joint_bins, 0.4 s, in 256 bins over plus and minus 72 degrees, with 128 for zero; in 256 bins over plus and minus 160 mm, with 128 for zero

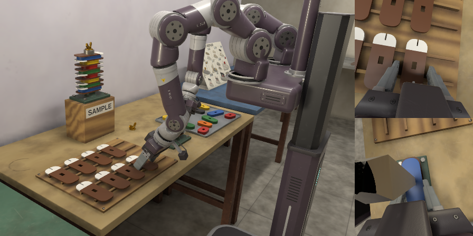R joints -32 63 13 102 -62 -29 3, 354 106 839, -1 50 -87, 100 1 0, 41. L joints 56 52 46 99 -40 -44 -21, 311 380 809, 53 -1 -85, -1 -100 0, 65. Torso joints 804. Base. Camera -276 1169 1347, 48 -80 -35, -84 -53 7

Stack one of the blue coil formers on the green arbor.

128 129 128 127 129 127 127 154 128 128 128 128 129 128 129 67 128 128 128 128
